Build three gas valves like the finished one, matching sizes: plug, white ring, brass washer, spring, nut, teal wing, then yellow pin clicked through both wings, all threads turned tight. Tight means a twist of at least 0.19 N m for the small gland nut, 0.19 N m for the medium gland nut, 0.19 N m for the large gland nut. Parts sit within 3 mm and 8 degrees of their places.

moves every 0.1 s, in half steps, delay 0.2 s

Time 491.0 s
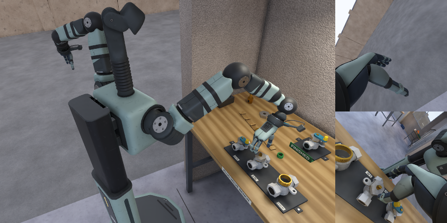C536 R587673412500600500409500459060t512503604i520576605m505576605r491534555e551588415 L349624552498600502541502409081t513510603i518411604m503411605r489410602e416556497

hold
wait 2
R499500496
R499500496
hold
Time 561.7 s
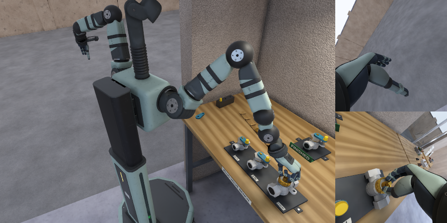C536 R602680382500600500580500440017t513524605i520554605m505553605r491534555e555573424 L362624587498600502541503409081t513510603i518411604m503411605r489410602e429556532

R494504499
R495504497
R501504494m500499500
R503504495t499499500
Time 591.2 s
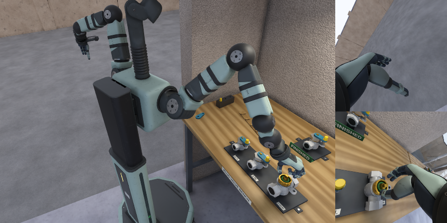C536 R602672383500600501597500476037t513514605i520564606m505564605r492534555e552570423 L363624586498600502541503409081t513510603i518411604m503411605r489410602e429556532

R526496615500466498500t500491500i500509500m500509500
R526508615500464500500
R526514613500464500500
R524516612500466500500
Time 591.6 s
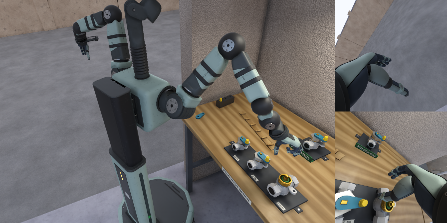C536 R607668407501600501600499499059t512504605i520575606m505575605r492534555e550569435 L362624587498600502541503409081t513510603i518411604m503411605r489410602e429556532

R524516616500466500500
R526518613500466498500
R526520613500466498500
R526522613500466500500
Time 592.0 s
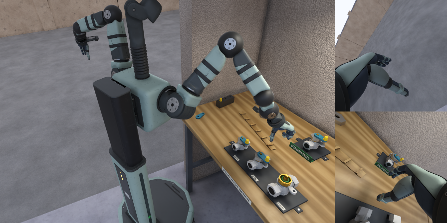C536 R612672432500600500597500525062t512502605i520576606m505576605r492534555e552572445 L362624587498600502541503409081t513510603i518411604m503411605r489410602e429556532

R524524614500466500500
R524524612502468498500
R526524611502468498500
R526526611500466500500
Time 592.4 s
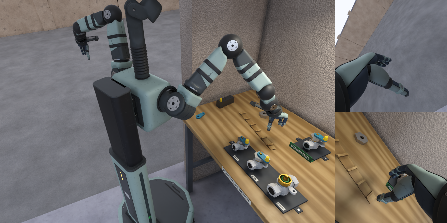C536 R618678460500600500586500550062t512502605i520576606m505576605r492534555e555578454 L362624587498600502541503409081t513510603i518411604m503411605r489410602e428556532

R526528611500466500500e521552541
R526530611500466500500
R523530610500468500500
R522526598500472498500
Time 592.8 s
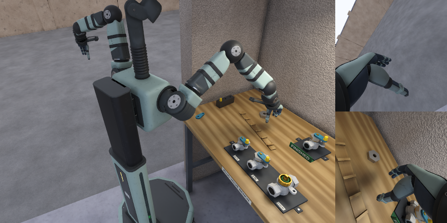C536 R623684481500600500573500568062t512502605i520576606m505576605r492534555e559589462 L362624587498600502541502409081t513510603i518411604m503411605r489410602e428556532

R520524586502474498500
R515520567502480500500
R509518547500486500500
R507518529500490500500
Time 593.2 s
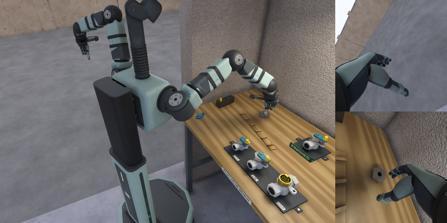C536 R627691503500600500557500582062t512502605i520576606m505576605r492534555e563600466 L362624587498600502541502409081t513510603i518411604m503411605r489410602e428556532

R504516515
R501510504
hold
hold
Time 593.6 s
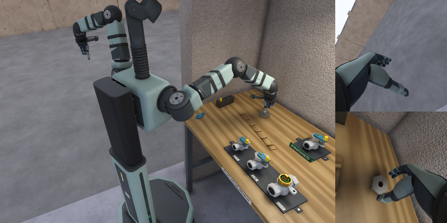C536 R628694507500600500553500585062t512502605i520576606m505576605r492534555e565605466 L362624587498600502541502409081t513510603i518411604m503411605r489410602e428556532

hold
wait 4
R496504503500498498500
R493512507
R493520505
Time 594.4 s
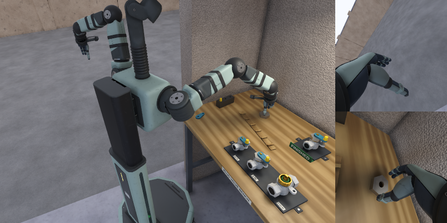C536 R628694507500600500553500585062t512502605i520576606m505576605r492534555e565605467 L362624587498600502541502409081t513510603i518411604m503411605r489410602e428556532

R498524500
R500526498
R499524496m500498500
R500516498t500503500i500496500m500495500
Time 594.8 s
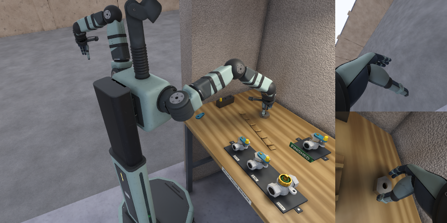C536 R627699509500600500552500585062t512502605i520576606m505576605r492534555e565609467 L362624587498600502541502409081t513510603i518411604m503411605r489410602e428556532

hold
Rm500495500
Rt500503500i500496500m500495500
Rt500503500i500496500m500495500
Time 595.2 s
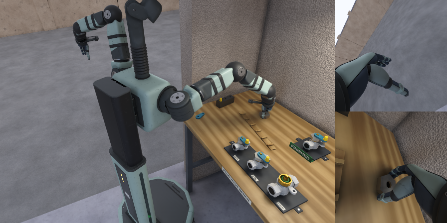C536 R627702509500600500552500585055t513504605i520573606m505572605r492534555e566610467 L362624587498600502541503409081t513510603i518411604m503411605r489410602e428556532

Ri500496500m500495500
Rt500498500i500496500m500499500
Ri500496500
Ri500495500
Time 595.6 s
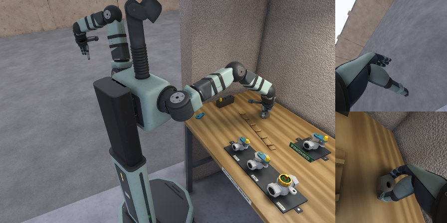C536 R627702509500600500552500585051t513505605i520568606m505568606r492534555e566610467 L362624587498600502541502409081t513510603i518411604m503411605r489410602e428556532

Rt500499500i500498500
R497496496t500506500i500497499m500497499
R497488496t501513500i499495499m500494499r500500498
R500468498t501518499i499492499m500491498
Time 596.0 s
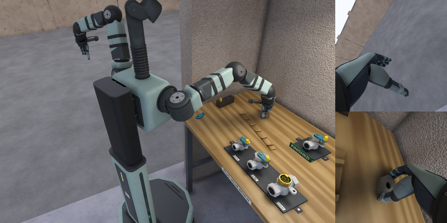C536 R627702508500600500552500585051t512503605i520566606m505568605r492534555e566610468 L362624587498600502541502409081t513510603i518411604m503411605r489410602e428556532

R500446500502500500500r500500497
R498434498t501517498i499491498m500491498
R495438497r500500498
R498460498r500500498
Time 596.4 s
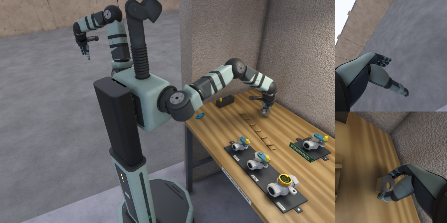C536 R627691508501600500552499585047t513506605i520565605m506566605r492534552e564604467 L362624587498600502541503409081t513510603i518411604m503411605r489410602e428556532

Ri500492499r500500498
hold
R500498498r500500498
B499499499
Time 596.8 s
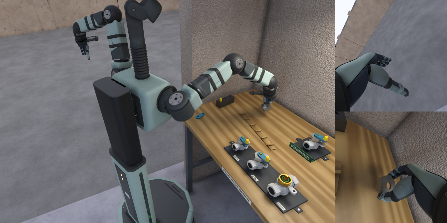C536 R627688508500600500552500585047t513506605i520564605m506566605r492534550e563600466 L362624587498600502541502409081t513510603i518411604m503411605r489410602e428556532

B494493493
Rt500517499m499492498r500501498 B485482481
B475470468
B468462460
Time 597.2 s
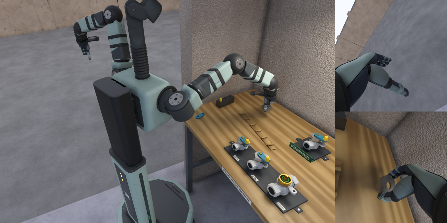C536 R628688502501600500554500584047t513506605i520564605m506566605r492534549e563600460 L365625587498600501539502408081t513510603i518411604m503411605r489410602e430556528

B466460458
Rr500501500 B470464462
B477473471
B488486484
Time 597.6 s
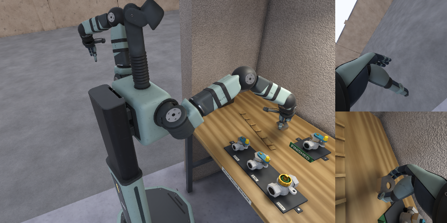C536 R633688456500600501564499577047t512506605i520564605m505566605r492535547e563600426 L382623571498600503528503404081t513510603i518411604m503411605r489410602e439556509

hold
hold
hold
hold
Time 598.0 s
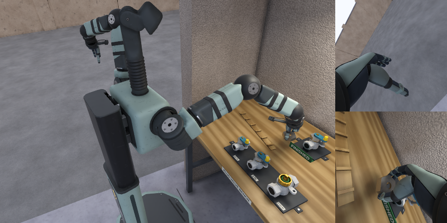C536 R633688449501600500566500575047t512506605i520564605m505566605r492536547e562601418 L385625571499600502525502403081t513510603i518411604m503411605r489410602e441557506

hold
hold
hold
hold
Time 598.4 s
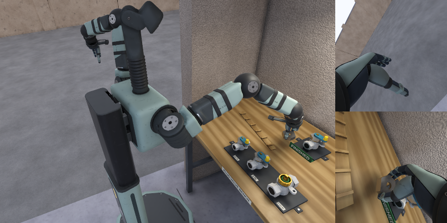C536 R633688448501600500566499575047t512506605i520564605m505566605r492536547e562600418 L385624570499600502525503403081t513510603i518411604m503411605r489410602e441556505

hold
hold
R492484485500488500500
R483472470502476500500
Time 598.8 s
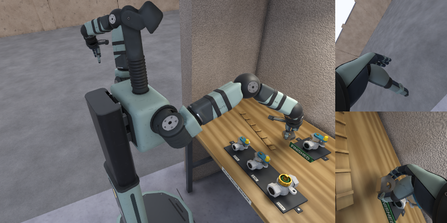C536 R633688449500600500566500575047t512506605i520564605m505566605r492536547e562600418 L385624571498600502525502403081t513510603i518411604m503411605r489410602e441556506

R476468451502460500500
R468472436500444500500
R464474429502436500500
R464476427502436500500
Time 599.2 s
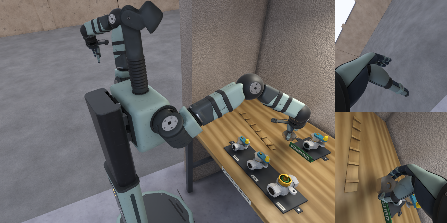C536 R628681438501600501537498593047t512506605i520564605m505566605r492536547e564598409 L385624571499600502525502403081t513510603i518411604m503411605r489410602e441556506

R462480429502436498500
R460480429502434498500e517530414
R461480431500436500500e511530405
R462478429502436500500e503534406
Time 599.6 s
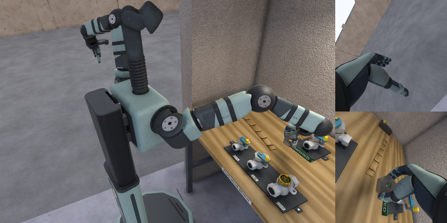C536 R620677423502600504490497599047t512506605i520564605m505566605r492536547e568603394 L385624571499600502525502403081t513510603i518411604m503411605r489410602e441556506

R462478429502436498500e499536419
R460480427501436496500e495528428
R460482429500436498500e490520439
R459482432500434498500e489510453
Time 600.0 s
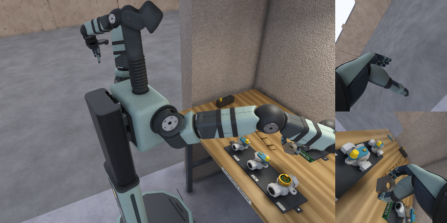C536 R614673409503600506451496587047t512506605i520564605m505566605r492536547e568609376 L385624570499600502525503403081t513510603i518411604m503411605r489410602e441556506

R459482432499434496500e489500467
R461484431499436496500e490494473
R461488435499438496500e489486483
R464492439499442496500e491476491
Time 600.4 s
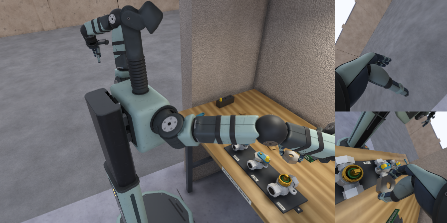C536 R607670394503600507417499555047t512506605i520564605m505566605r492536547e565609367 L385624570498600502525503403081t513510603i518411604m503411605r489410602e441556506

R470498448499452496500e492476501
R477504459500464498500e497484505
R486514478500480500500e502494510
R493518493498492500500
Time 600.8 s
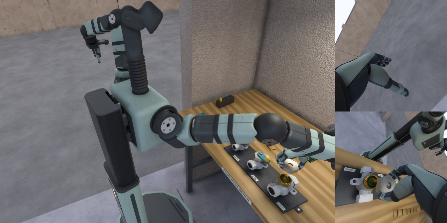C536 R601670382503600509402501521047t512506605i520564605m505566605r492536547e564605366 L385624571499600502525503403081t513510603i518411604m503411605r489410602e441556506

R496512499
hold
hold
hold
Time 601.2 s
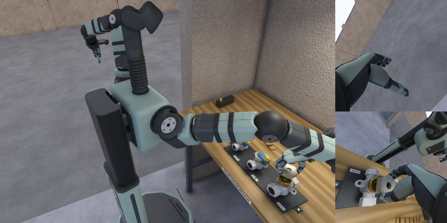C536 R601673382503600508402501519047t512506605i520564605m505566605r492536547e564605368 L385624571498600502525503403081t513510603i518411604m503411605r489410602e441556506

hold
R498498500
hold
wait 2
R491506495500500498500t502528496i498487498m500487497
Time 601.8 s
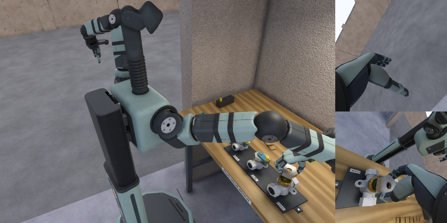C536 R601673382503600508402501519047t512506605i520564605m505566605r492536547e564605368 L385624571498600502525503403081t513510603i518411604m503411605r489410602e441556506

R487510492497500496500t503537491i498483496m500483494e502494514
R489508494i498482496e502494514
Rt504539490i498481496m499481494e501496506
R496508501i498480495
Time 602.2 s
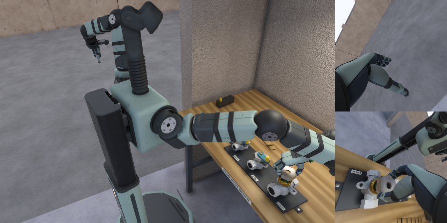C536 R600675381504600507402503519045t512507605i520564605m506565605r492536547e565605369 L385624570498600502525503403081t513510603i518411604m503411605r489410602e441557506

R498516500
R498522498e506508515
R498520498e506504515
R498516500e504504515
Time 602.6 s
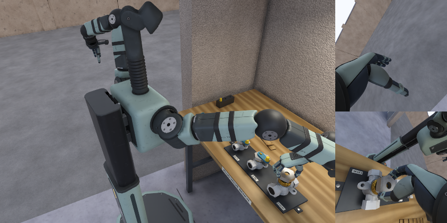C536 R600679381504600507402503519045t513507605i520564605m505565605r492536547e566606371 L385624570498600502525503403081t513510603i518411604m503411605r489410602e441557506

R498514500e504504510
R498516500e504506510
R498516500e505506505
Rt501538490r500501499e503504506
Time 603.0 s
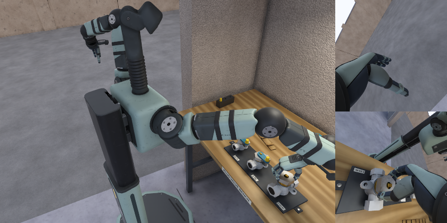C536 R600682381504600507402503519045t514507605i520564605m505565605r492536547e567607373 L385624570499600502525503403081t513510603i518411604m503411605r489410602e441557506

R498508500
hold
hold
hold
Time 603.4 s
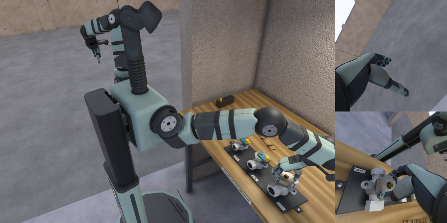C536 R599682381504600507402503519045t514506605i520563605m505564605r492537546e567606374 L385624571499600502525502403081t513510603i518411604m503411605r489410602e441556506

R504504501493498505500t500541488m500481493
R507500503487504508500i497480495e502498510
R507500503491542507500
R504500501496582503500i497478494m500479493
R502500502500604500500
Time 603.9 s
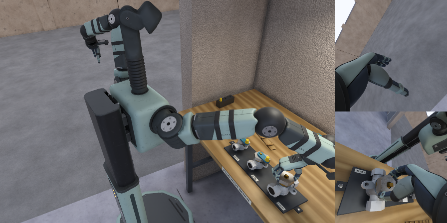C536 R600682381501600500404501529045t513508604i520565606m505566605r492537546e566606373 L385624571499600502525502403081t513510603i518411604m503411605r489410602e441556506

R502502502502612500500
R502502502502612502500
R502502500502612502500
R504504499500612500500
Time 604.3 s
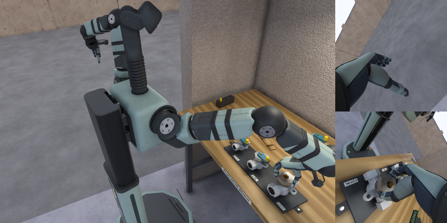C536 R600681381501600500444500583045t511509604i520565606m506566605r492537546e560597366 L385624570499600502525503403081t513510603i518411604m503411605r489410602e441556506

R502502498500612500500
R501502496500612500500
R501504496502612500500t504538489m499477492
R501504494500612500500
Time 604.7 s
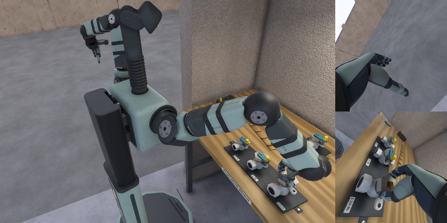C536 R600681382501600500531500595045t510508604i520565605m506566605r492537546e552583366 L385624571499600502525502403081t513510603i518411604m503411605r489410602e441556506

R499502492500612502500
R496502490500612502500
R494502491500610500500t506538489
R494500489500604498500
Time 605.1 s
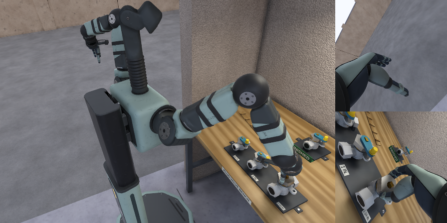C536 R601681382500600500590500543045t511508604i520565605m506566605r492537546e547574374 L385624571498600502525502403081t513510603i518411604m503411605r489410602e441556506

R492498489500598500500
R493498491500598500500e503498593
R493498493500602500500e504508576
R491496493500608498500e509518580
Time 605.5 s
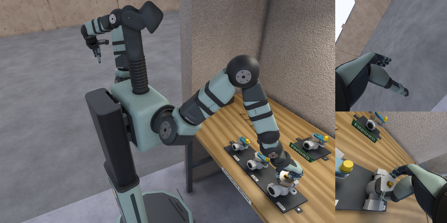C536 R602682382500600501596500473045t514508604i520565606m506566605r492537546e546570394 L385624571498600502525503403081t513510603i518411604m503411605r489410602e441556506

R491494493500612498500
R493494495498614498500t500538489m499478492
R493494497498612498500
R493494497500612498500
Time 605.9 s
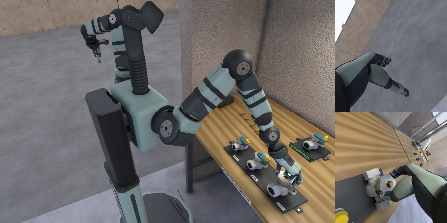C536 R601682381500600501549501413045t516508604i520565606m506565605r492537546e549575408 L385624571498600502525503403081t513510603i518411604m503411605r489410602e441556505

R493494497500614498500
R494494499500612500500
R494494501500610500500t500539489
R494494503500610500500
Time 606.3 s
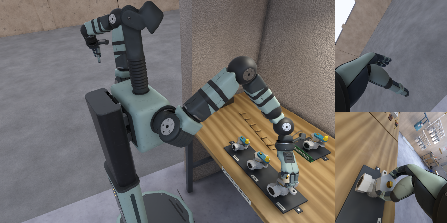C536 R601682381500600501480501402045t514507604i520565606m506565605r492537546e557585409 L385624571498600502525503403081t513510603i518411604m503411605r489410602e441556505

R496494503500610500500
R497494505500608500500
R497494505502610500500
R499494504502610500500
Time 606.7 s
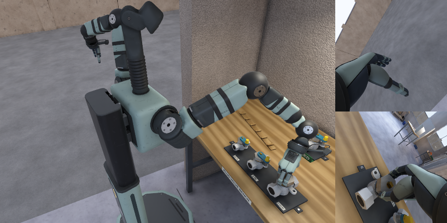C536 R601682380501600500415501447045t512508604i520565606m506566605r492537546e565596401 L385624570499600502525503403081t513510603i518411604m503411605r489410602e441556506

R499496504502608500500
R501494504502584502500
R501494504502542502500
R501496504t502520497i499488498m500488497
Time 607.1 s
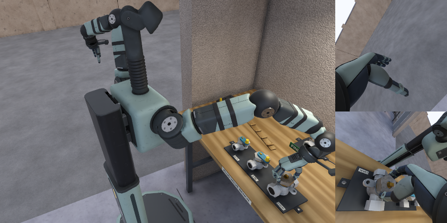C536 R600682380501600500403501524045t511508604i520565606m506566605r492537546e568604386 L385624570499600502525503403081t513510603i518411604m503411605r489410602e441556506

Rt501500500i500499500m500499500
Rt500499500i500501500m499500500
Rm499500500
Rt499499500i499500500m500500499
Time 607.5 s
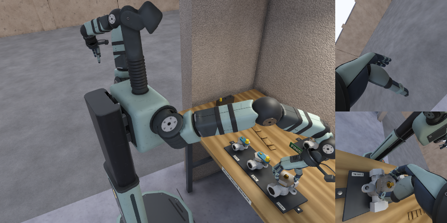C536 R600682381500600500406500534048t512507604i521566606m506568606r492537546e568605385 L385624571499600502525503403081t513510603i518411604m503411605r489410602e441556506

hold
Rt500495499i499503499m500503499
Rt500495500i499507500m500507500r500499504
Rt501494500i499511499m499511499
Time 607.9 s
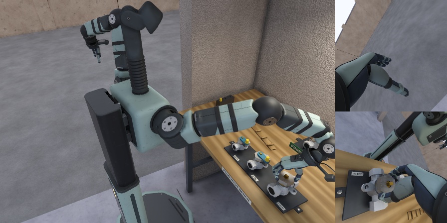C536 R601682381500600500406500534052t511505604i520569606m506570605r492537546e568604385 L385624571498600502525503403081t513510603i518411604m503411605r489410602e441556506

Rt501494501i500511500m500511500r500499504
Rt501494501i500509500m500509500r500499505
Rm500504500
Rm500501500r500499504
